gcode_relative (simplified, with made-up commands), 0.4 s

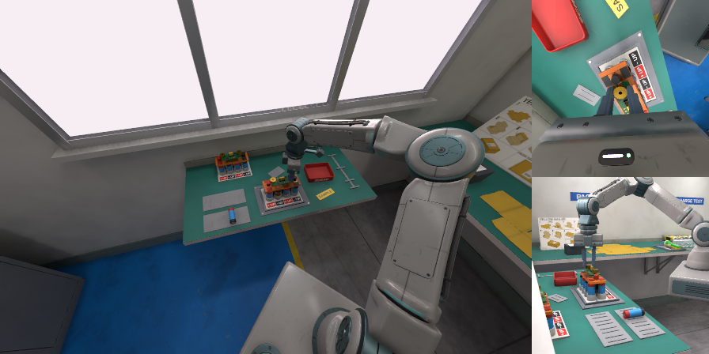R 462 363 123, 0 1 -100, -90 -43 0, 23. Base. Head 32 50. Camera -11 192 694, 55 34 -76, 53 -85 0

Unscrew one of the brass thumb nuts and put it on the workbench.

G91 G1 X0.1 Y1.0 Z0.3 A-0.1 B-0.3 C47.7 S12.9
